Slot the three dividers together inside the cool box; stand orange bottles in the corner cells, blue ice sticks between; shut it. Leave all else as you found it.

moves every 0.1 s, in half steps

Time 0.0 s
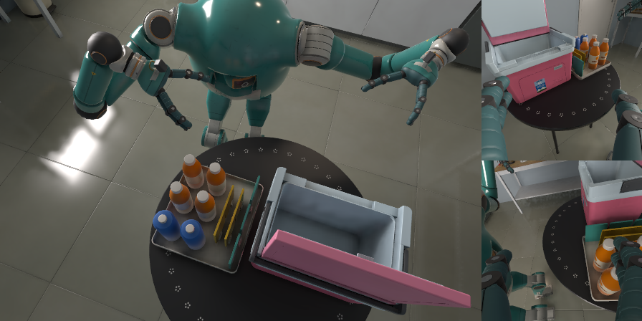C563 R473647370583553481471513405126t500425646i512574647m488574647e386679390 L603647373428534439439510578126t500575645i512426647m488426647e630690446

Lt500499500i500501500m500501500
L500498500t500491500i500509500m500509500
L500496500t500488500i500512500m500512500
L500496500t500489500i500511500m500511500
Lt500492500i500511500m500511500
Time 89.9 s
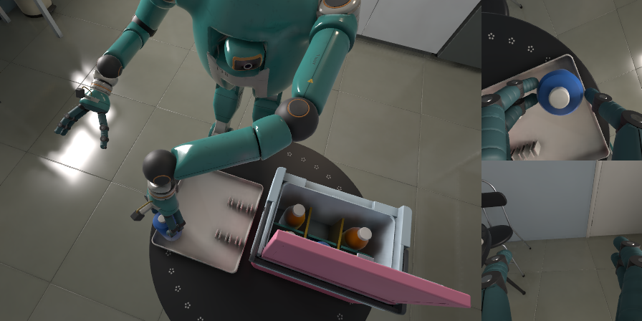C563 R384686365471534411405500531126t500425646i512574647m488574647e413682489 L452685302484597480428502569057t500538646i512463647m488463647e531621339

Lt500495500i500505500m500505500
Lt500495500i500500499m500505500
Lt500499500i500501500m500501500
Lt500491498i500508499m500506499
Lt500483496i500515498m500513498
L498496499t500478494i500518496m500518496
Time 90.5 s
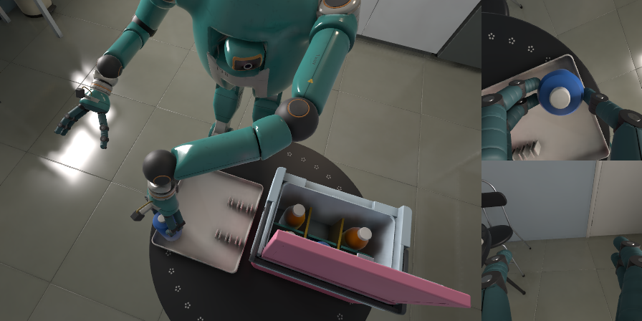C563 R384686365471534411405500531126t500425646i512574647m488574647e413682489 L452685302484597480428502569050t500533645i512466647m488466647e531621339

L498480499
L500458500t500477494i500519496m500518496
L506430500t500477493
L512410503
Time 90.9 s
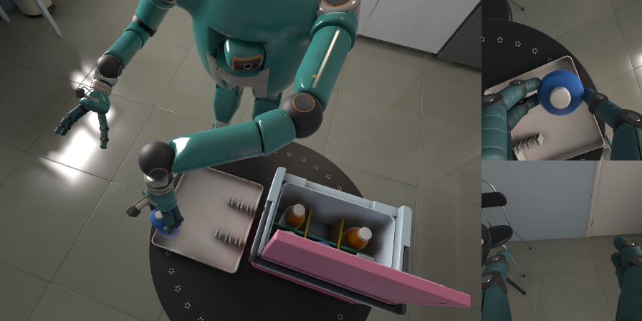C563 R384686365471534411405500531126t500425646i512574647m488574647e413682489 L452674302484597480428502570050t500533645i512466647m488467646e532617338

L529398508500498500500
L550398515
L568400518500496500500
L576400521
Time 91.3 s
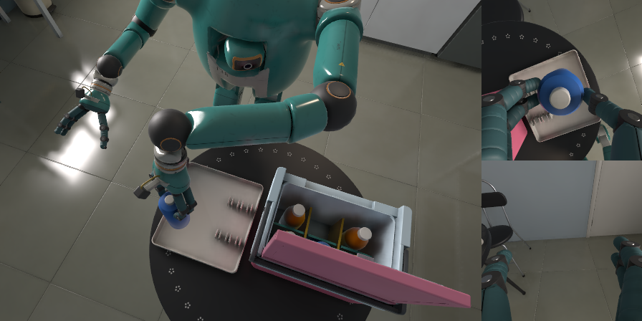C563 R384686365471534411405500531126t500425646i512574647m488574647e413682489 L464652305484596479427503568050t500533645i512466647m488467646e544605335

L580398522503498499500
L580400522503496499500
L583404519
L588408517500496500500
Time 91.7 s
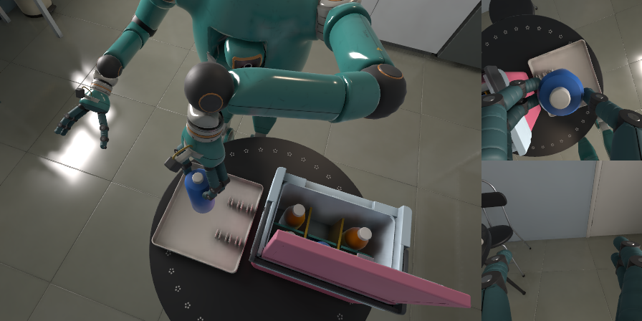C563 R384686365471534411405500531126t500425646i512574647m488574647e413682489 L482631310484597479425502566050t500533645i512466647m488467646e561594335

L599418513
L606432505503496499500
L616450497503494499500
L622466493501494498500
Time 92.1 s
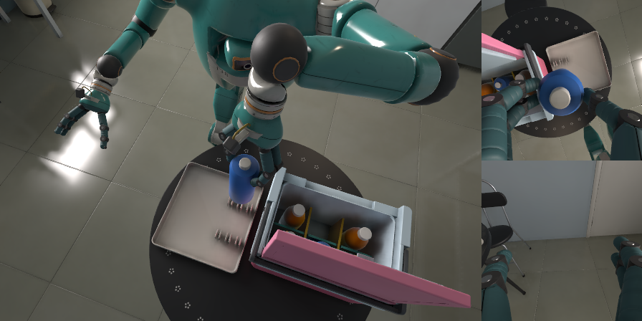C563 R384686365471534411405500531126t500425646i512574647m488574647e413682489 L507618310485597479423502564050t500533645i512466647m488467646e580588338

L627484486501494498500e602498536
L624494483500494500500e601500544
L626500479500492500500
L626500479503492499500
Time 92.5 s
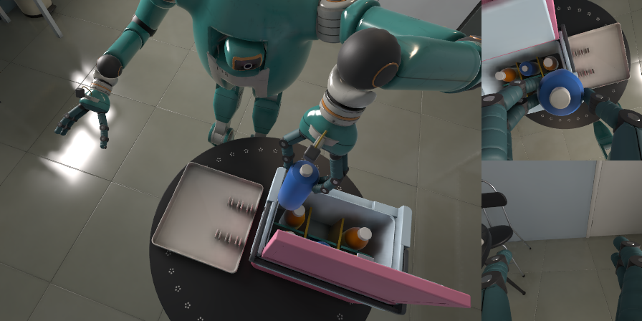C563 R384686365471534411405500531126t500425646i512574647m488574647e413682489 L534617306486597478420502559049t500533645i512466647m488467646e602588347

L626504479503494499500
L619506480500494500500
L598526484
L569546490500496500500
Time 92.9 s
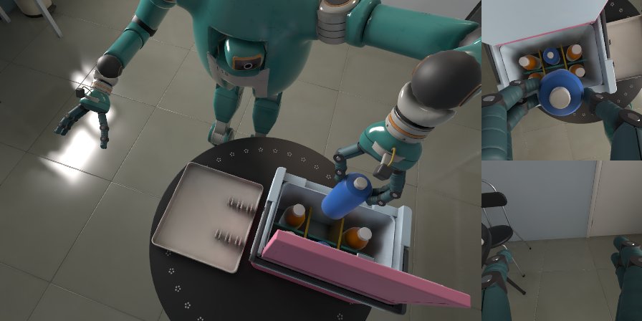C563 R385686365471534411405500531126t500425646i512574647m488574647e413682489 L558622301487597478418502557049t500533645i512466647m488467646e618591358

L537548494
L512538496
L500520500
hold
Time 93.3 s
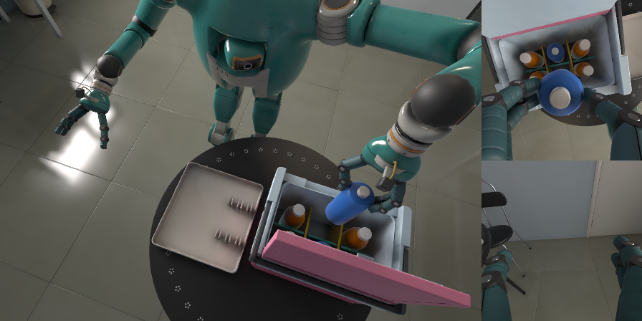C563 R384686365471534411405500531126t500425646i512574647m488574647e413682489 L561629301487597478417502556049t500533645i512466647m488467646e622593362

hold
hold
L500518500
L500540500
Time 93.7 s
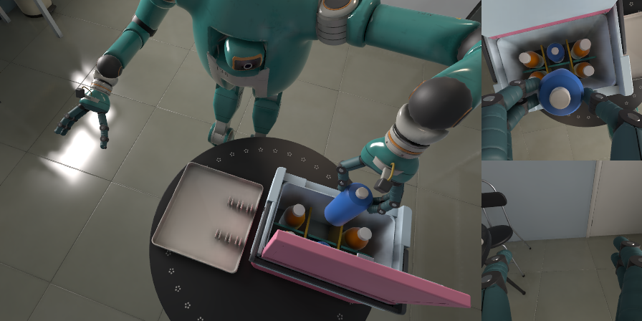C563 R384686365471534411405500531126t500425646i512574647m488574647e413682489 L561632301487597478417502556049t500533645i512466647m488467646e622593362

L502566501499500497500
L502584501
L500596500e508514506
L500600500e507514503
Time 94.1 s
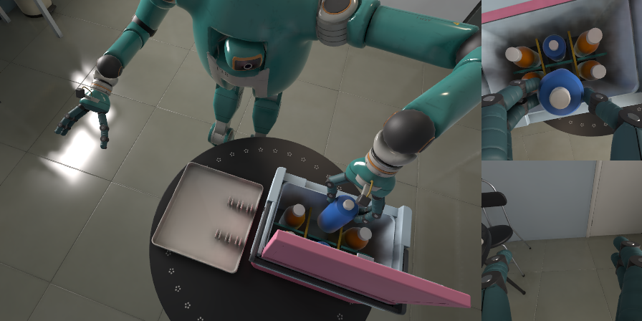C563 R384686365471535411405500531126t500425646i512574647m488574647e413682489 L561651300488597478417503556049t500533645i512466647m488467646e624596363

L501596498
L501590498
L498586499
L498576499
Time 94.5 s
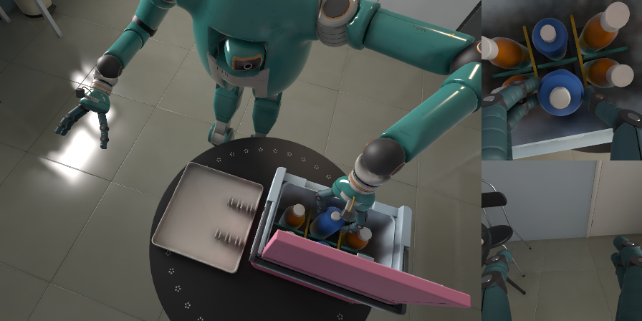C563 R384686365471534411405500531126t500425646i512574647m488574647e413682489 L561671300488597478417502556049t500533645i512466647m488467646e624601361

L501556498
L500538500
L500526500
L500520500
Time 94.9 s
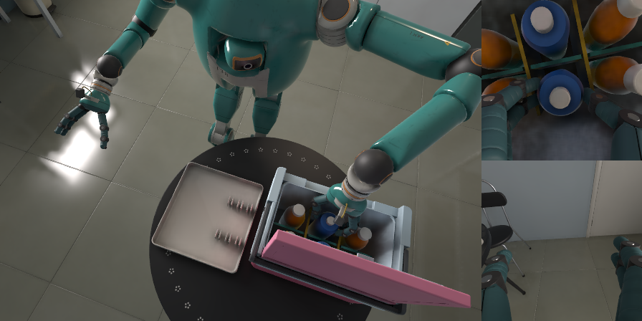C563 R384686365471534411405500531126t500425646i512574647m488574647e413682489 L561680300488597478417503556049t500533645i512466647m488467646e623605360

L500510500
hold
hold
L499500502500502500500t500483496i500514497m500514497
L500498500500504500500t500494499i500505499m500505499
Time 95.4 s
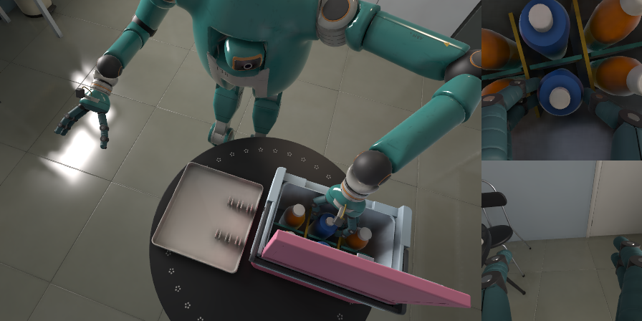C563 R384686365471534411405500531126t500425646i512574647m488574647e413682489 L561681299488597478417503556050t500533645i512466647m488467646e623606359

L502482501t500501500i500499500m500499500
L502462501t500502500i500498500m500498500
L500430500498504499500t500503500i500497500m500497500
L501404498496510498500t500505500i500495500m500495500
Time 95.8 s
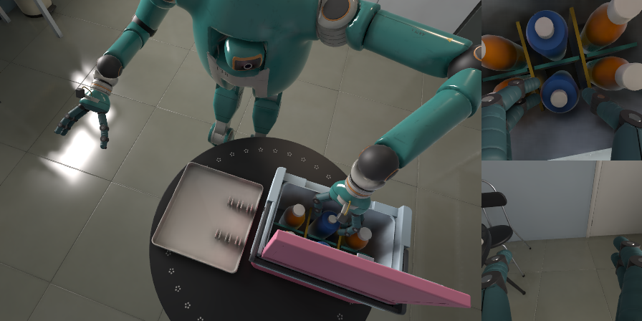C563 R384686365471534411405500531126t500425646i512574647m488574647e413682489 L561672300488597477419503558054t500536645i512464647m488464647e624603361

L502386494493522497500t500506500i500495500m500495500
L506372490490532494500t500505500m500496500
L507368483488540493500e497462512
L508366480485544494500e495468507
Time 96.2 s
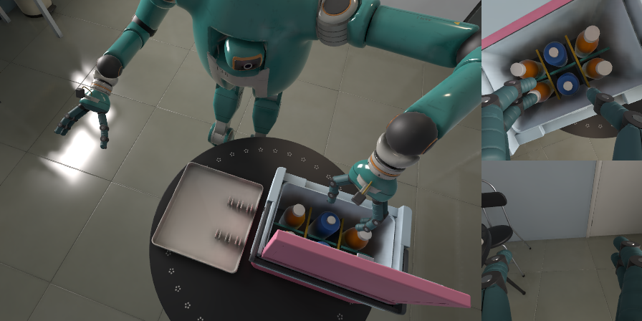C563 R384686365471534411405500531126t500425646i512574647m488574647e413682489 L562645297486595473434511574065t500542645i512460647m488460647e625595364

L510366472483550493500e492478499
L513372464482554492500
L511372457480558492500
L509382452480558490500
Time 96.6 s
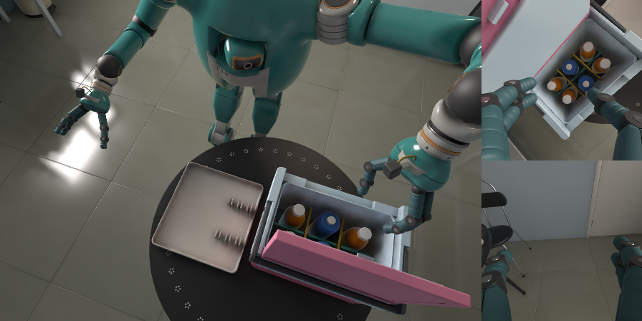C563 R384686365471534411405500531126t500425646i512574647m488574647e413682489 L565616290478592467468526591065t500542645i512460647m488459647e621591362

L504400434482554492500
L496428416483548493500
L487462408488536493500
L483486411492524494500
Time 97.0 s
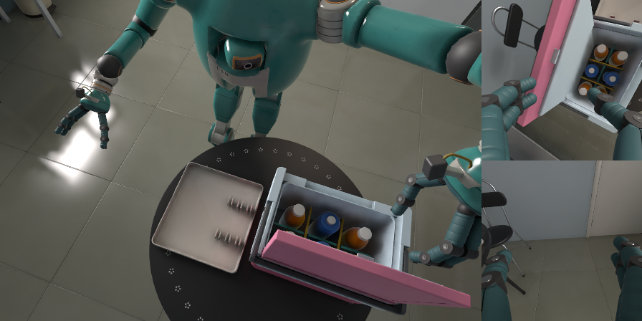C563 R384686365471534411405500531126t500425646i512574647m488574647e413682489 L563600273470589465503537593065t500542645i512459647m488459647e607588350

L486498429493516497500
L490500450494510498500
L497502475
L499500491
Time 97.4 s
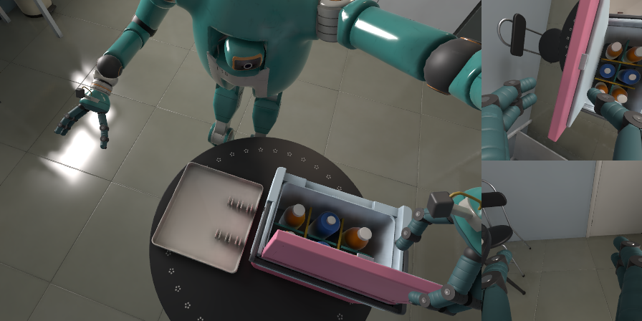C563 R384686365471534411405500531126t500425646i512574647m488574647e413682489 L561599262469588466512540591065t500542645i512459647m488459647e595587344

hold
hold
L501520498498500499500t500496500i500504500m500504500
L504538500t500488500i500512500m500512500
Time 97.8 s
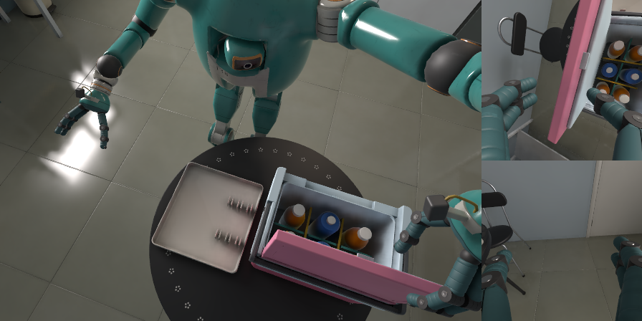C563 R384686365471534411405500531126t500425646i512574647m488574647e413682489 L561602261469588464512541591062t500540646i512461647m488461647e596588344

L509546510497500501500t500494500i500504500m500504500
L515544526492500503500t500498500i500502500m500502500
L523536553488500504500t500498500i500502500m500501500e596518560
L528524579485500505500t500489498i500509499m500509499
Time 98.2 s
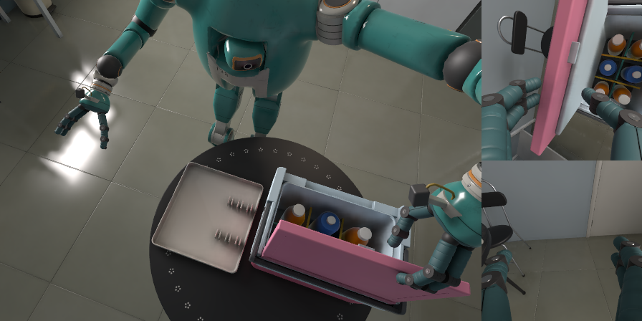C563 R384686365471534411405500531126t500425646i512574647m488574647e413682489 L565611269468585458511547588050t500534646i512467647m488466647e611593351

L531526593484500506500t500481495i500515497m500515497
L532534596482500508500t500478494i500517496m500518496
L529550592482502506500t500505502i500497501m500498501
L525560586484502506500t500513504
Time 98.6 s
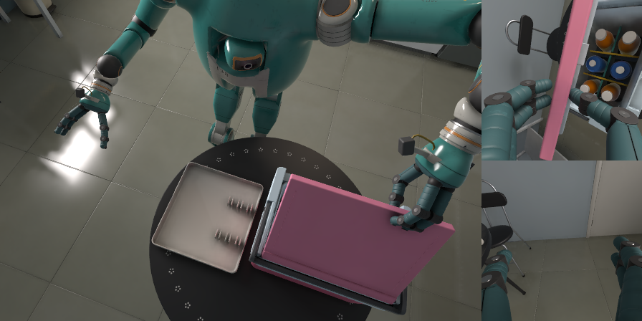C563 R385686365471534411405500531126t500425646i512574647m488574647e413682489 L572620289464577447509559580027t500521644i512477645m488477645e632590378

L524572577489502506500t500515504m500491503
L522580568492502503500t500508502m500496501e515472593
L517586557495500502500t500504500i500499500e509482567
L514588545495500502500
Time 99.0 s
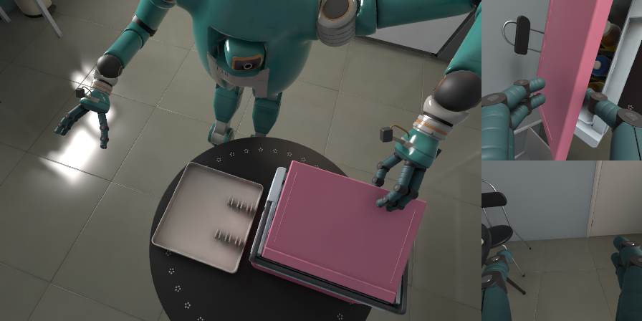C563 R384686365471534411405500531126t500425646i512574647m488574647e413682489 L576637303462572442507564576046t500534646i512471647m488471647e636584399

L512582533497502503500t500500499
L508578523497502501500t500498500
L505562513497500501500t500497500
L503552508t500496500
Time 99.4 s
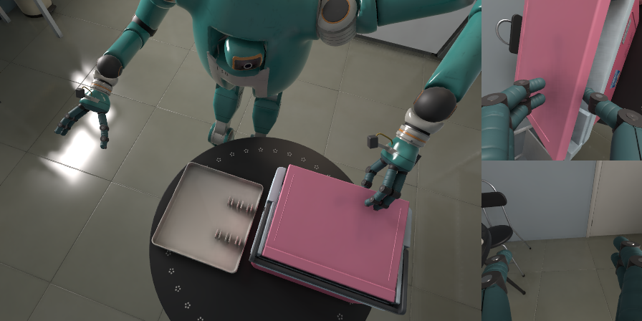C563 R384686365471534411405500531126t500425646i512574647m488574647e413682489 L578653308461571441506566575045t500533646i512471647m488471647e636582401

L501542507500500500500
L502534510t500497499
L505522513498500499500t500497499
L506510518
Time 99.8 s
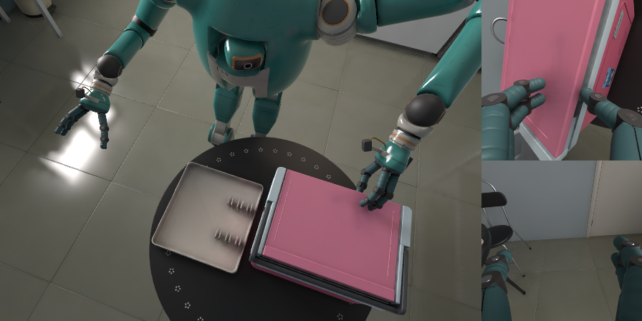C563 R384686365471534411405500531126t500425646i512574647m488574647e413682489 L579660310461570440506567574043t500531646i512471647m488471647e636582400

L503506514
L502514510
L502518505t500501500
L501518503
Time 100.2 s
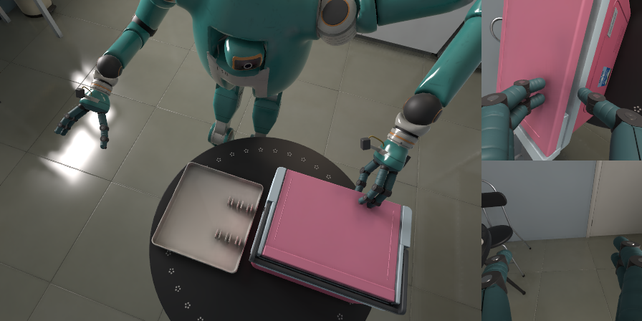C563 R384686365471534411405500531126t500425646i512574647m488574647e413682489 L579662312461570440506567574042t500529645i512471647m488469647e635581401

hold
L500510500m500503499
Lm500505499
Lm500506499
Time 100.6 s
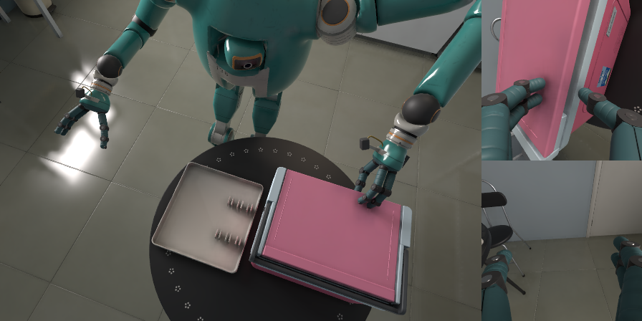C563 R384686365471534411405500531126t500425646i512574647m488574647e413682489 L579663312461569440507568573044t500530645i512471647m488467646e636581401

L500506500t500503500i500497500m500504500
L501492498507496499500t500511500i500488500m500495500
L501470498512492496500i500489500m500493500
L506440500520488493500t500508500
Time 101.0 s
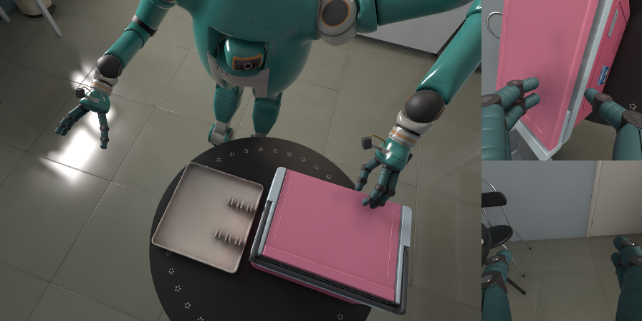C563 R384686365471534411405500531126t500425646i512574647m488574647e413682489 L580659312465574443505563578060t500539645i512462647m488462646e635580401

L513414505528484490500
L516404509533482488500e501502509
L520404510535480489500e502508490
L518422510530482491500
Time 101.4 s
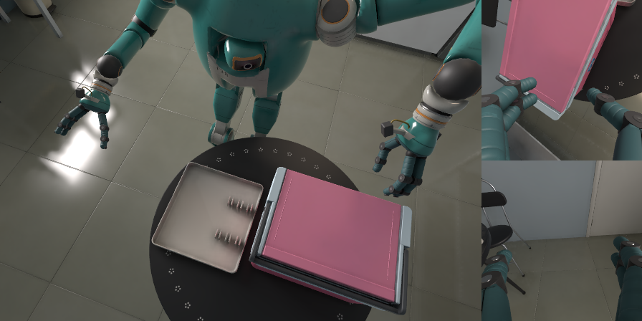C563 R384686365471534411405500531126t500425646i512574647m488574647e413682489 L584638314479588458498543590064t500541645i512460647m488460646e635579403

L514446508520488493500
L508474506511494494500
hold
hold
